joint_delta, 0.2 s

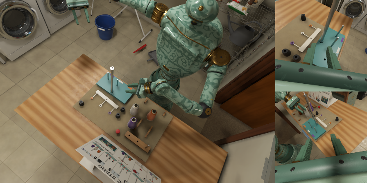R joints 106 69 -71 60 -86 116 -105, 536 -437 335, 29 77 -57, 94 -35 0, 50. L joints 69 31 -60 109 -138 64 -8, 549 -10 158, 42 -70 -58, -86 -52 0, 30. Torso joints 286. Base. Camera 919 269 994, -42 -24 -88, -71 69 15

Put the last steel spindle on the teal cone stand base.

R500500500501499500501500 L498577536491604484416500 B500500500
